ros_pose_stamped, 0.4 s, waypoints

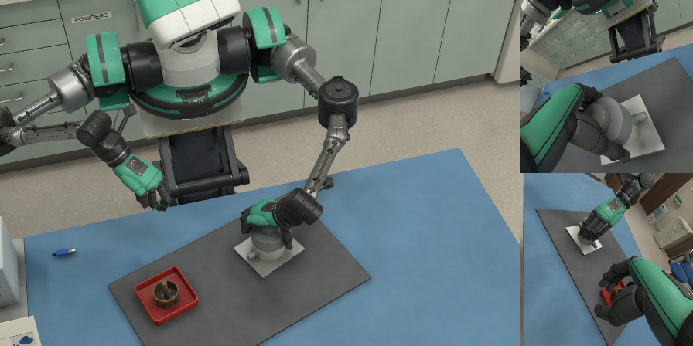R 449 -157 1029, 1 0 -100, 64 77 0, 28, tips 15 25 125, 24 68 126, 6 68 125, -10 40 66, -21 39 60. L 535 91 933, 0 -1 -100, 83 56 -1, 89, tips 21 7 125, 18 -98 125, 1 -97 126, -12 -92 122, -27 -90 109. Base. Camera 1546 -168 2294, -65 15 -74, 24 97 -1
right_pose: {position: {x: 0.4492, y: -0.1567, z: 1.0289}, orientation: {x: 0.340, y: 0.941, z: 0.002, w: 0.003}}
right_gripper: {position: 0.0280}
right_thumb: {thumb_x: 0.0148, thumb_y: 0.0251, thumb_z: 0.1245}
right_index: {index_x: 0.0240, index_y: 0.0682, index_z: 0.1255}
right_middle: {middle_x: 0.0063, middle_y: 0.0680, middle_z: 0.1253}
right_ring: {ring_x: -0.0099, ring_y: 0.0404, ring_z: 0.0658}
right_little: {little_x: -0.0213, little_y: 0.0387, little_z: 0.0595}
left_pose: {position: {x: 0.5349, y: 0.0911, z: 0.9333}, orientation: {x: 0.470, y: 0.883, z: -0.004, w: 0.003}}
left_gripper: {position: 0.0894}
left_thumb: {thumb_x: 0.0207, thumb_y: 0.0069, thumb_z: 0.1248}
left_index: {index_x: 0.0181, index_y: -0.0983, index_z: 0.1250}
left_middle: {middle_x: 0.0011, middle_y: -0.0968, middle_z: 0.1257}
left_ring: {ring_x: -0.0122, ring_y: -0.0915, ring_z: 0.1220}
left_little: {little_x: -0.0267, little_y: -0.0897, little_z: 0.1090}
base: {forward: 0.0000, left: 0.0000, turn_left: 0.000}

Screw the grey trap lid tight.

right_thumb: {thumb_x: 0.0150, thumb_y: 0.0247, thumb_z: 0.1245}
right_middle: {middle_x: 0.0063, middle_y: 0.0680, middle_z: 0.1254}
right_ring: {ring_x: -0.0099, ring_y: 0.0402, ring_z: 0.0650}
right_little: {little_x: -0.0207, little_y: 0.0387, little_z: 0.0591}
left_pose: {position: {x: 0.5345, y: 0.0911, z: 0.9410}, orientation: {x: 0.471, y: 0.882, z: -0.004, w: 0.002}}
left_gripper: {position: 0.0960}
left_thumb: {thumb_x: 0.0150, thumb_y: 0.0129, thumb_z: 0.1232}
left_index: {index_x: 0.0210, index_y: -0.1026, index_z: 0.1250}
left_middle: {middle_x: 0.0040, middle_y: -0.1032, middle_z: 0.1257}
left_ring: {ring_x: -0.0122, ring_y: -0.1034, ring_z: 0.1219}
left_little: {little_x: -0.0283, little_y: -0.1017, little_z: 0.1041}
base: {forward: 0.0001, left: -0.0001, turn_left: 0.000}
